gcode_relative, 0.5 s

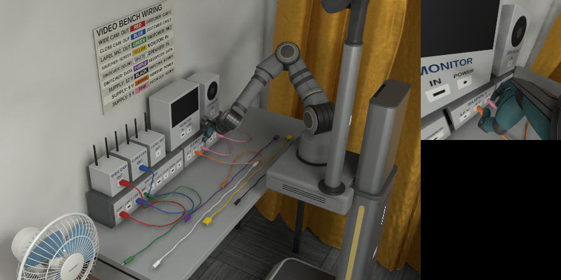R 494 95 133, 51 27 -82, 41 -91 -4, 11, tips 15 23 91, 14 57 91, 6 37 62. Base. Camera -453 1535 1174, 46 -72 -52, -84 -54 0

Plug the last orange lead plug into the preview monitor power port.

G91 G1 X0.9 Y8.4 Z-7.8 A3.4 B-4.4 C19.4 S11.2
